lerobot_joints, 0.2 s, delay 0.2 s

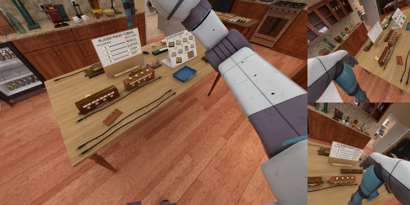R joints 98 16 -50 87 45 -106 48, 804 8 1340, 0 0 -100, 100 0 0, 119, tips 21 -14 152, 30 130 154, 6 130 155. L joints 4 73 64 116 86 -108 11, 399 613 1372, 0 0 -100, -100 0 0, 119, tips 21 14 152, 30 -130 154, 6 -130 154. Torso joints 530. Base. Head -8 50. Camera 152 -11 1502, 64 -9 -77, -14 -99 0
{"right_j1.pos": 97.8, "right_j2.pos": 16.3, "right_j3.pos": -50.3, "right_j4.pos": 86.8, "right_j5.pos": 44.5, "right_j6.pos": -105.7, "right_j7.pos": 48.4, "right_grip.pos": 100, "right_thumb_x.pos": 21.3, "right_thumb_y.pos": -13.6, "right_thumb_z.pos": 151.9, "right_index_x.pos": 30.0, "right_index_y.pos": 129.6, "right_index_z.pos": 153.6, "right_middle_x.pos": 5.7, "right_middle_y.pos": 130.3, "right_middle_z.pos": 154.5, "left_j1.pos": 4.0, "left_j2.pos": 73.3, "left_j3.pos": 64.3, "left_j4.pos": 115.6, "left_j5.pos": 86.3, "left_j6.pos": -108.0, "left_j7.pos": 11.0, "left_grip.pos": 100, "left_thumb_x.pos": 21.4, "left_thumb_y.pos": 13.6, "left_thumb_z.pos": 151.9, "left_index_x.pos": 29.9, "left_index_y.pos": -129.6, "left_index_z.pos": 153.6, "left_middle_x.pos": 5.8, "left_middle_y.pos": -130.1, "left_middle_z.pos": 154.5, "t1.pos": 530.3, "forward.pos": 0.0, "left.pos": 0.0, "turn_left.pos": 0.0, "pan.pos": -7.9, "tilt.pos": 50.0}

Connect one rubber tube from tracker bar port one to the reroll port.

{"right_j1.pos": 97.8, "right_j2.pos": 16.3, "right_j3.pos": -50.3, "right_j4.pos": 86.8, "right_j5.pos": 44.5, "right_j6.pos": -105.6, "right_j7.pos": 48.4, "right_grip.pos": 100, "right_thumb_x.pos": 21.2, "right_thumb_y.pos": -13.5, "right_thumb_z.pos": 151.9, "right_index_x.pos": 30.0, "right_index_y.pos": 129.5, "right_index_z.pos": 153.6, "right_middle_x.pos": 5.7, "right_middle_y.pos": 130.2, "right_middle_z.pos": 154.5, "left_j1.pos": 3.9, "left_j2.pos": 73.3, "left_j3.pos": 64.2, "left_j4.pos": 115.5, "left_j5.pos": 86.2, "left_j6.pos": -108.0, "left_j7.pos": 10.9, "left_grip.pos": 100, "left_thumb_x.pos": 21.4, "left_thumb_y.pos": 13.6, "left_thumb_z.pos": 151.9, "left_index_x.pos": 29.9, "left_index_y.pos": -129.6, "left_index_z.pos": 153.6, "left_middle_x.pos": 5.8, "left_middle_y.pos": -130.1, "left_middle_z.pos": 154.5, "t1.pos": 530.3, "forward.pos": 26.6, "left.pos": -61.9, "turn_left.pos": 5.7, "pan.pos": -7.9, "tilt.pos": 50.0}
